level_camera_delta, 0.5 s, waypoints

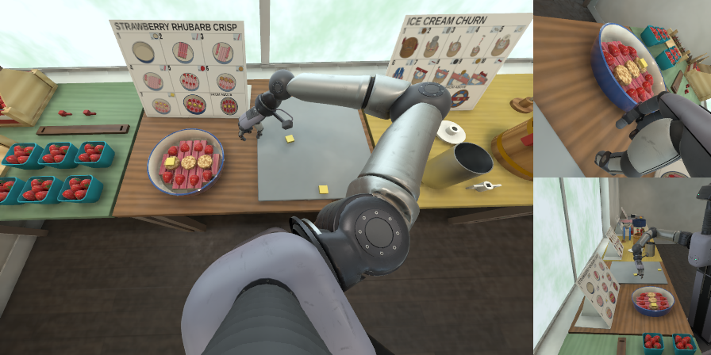R -53 501 360, -1 100 0, -98 0 -22, 21, tips 13 16 105, 13 63 105, 6 36 62, -8 33 55. Base. Head -26 67. Camera 581, 0 92 39, 100 0 0

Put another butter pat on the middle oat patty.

R638525535500489499500t500499500i500500500m500501499r500500500 B500500500 E500499
